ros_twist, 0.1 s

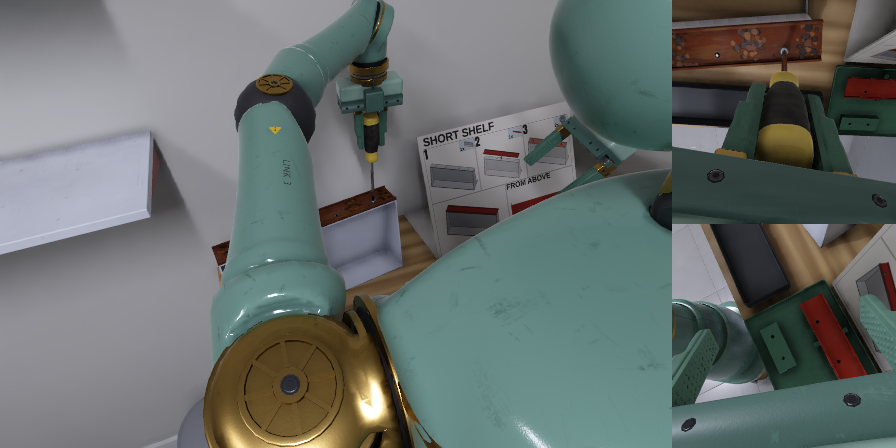R 396 -255 1145, 13 65 -75, 98 -20 0, 110. L 568 17 1184, -1 -2 -100, -9 -100 2, 29. Base. Camera -80 230 1568, 74 -15 -66, -25 -97 -7

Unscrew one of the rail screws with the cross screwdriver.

right_twist: {linear: {x: 0.000, y: 0.000, z: 0.000}, angular: {x: 0.00, y: 0.00, z: 0.00}}
right_gripper: {position: 0.110}
left_twist: {linear: {x: -0.002, y: -0.002, z: 0.005}, angular: {x: 0.04, y: 0.05, z: 2.21}}
left_gripper: {position: 0.000}
cmd_vel: {linear: {x: 0.000, y: 0.000}, angular: {z: 0.00}}
